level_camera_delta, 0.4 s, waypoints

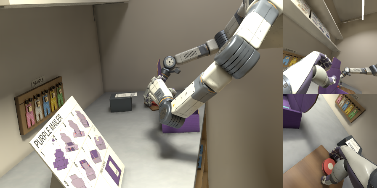R 43 512 1909, 0 100 0, -87 0 -48, 76, tips 15 2 124, 21 92 126, 4 92 125, -13 92 122, -27 91 109. L 78 312 1399, 32 12 94, 65 69 -31, 37, tips 15 -21 124, 21 -73 125, 4 -73 125, -13 -74 122, -27 -76 109. Base. Camera 1335, -2 23 97, 100 8 0

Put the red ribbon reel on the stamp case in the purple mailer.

R500500500500500500484t500508500i500493500m500491500r500493500l500495501 L500500500500500500501t500500500i500500500m500500500r500499500l500500500 B500500500
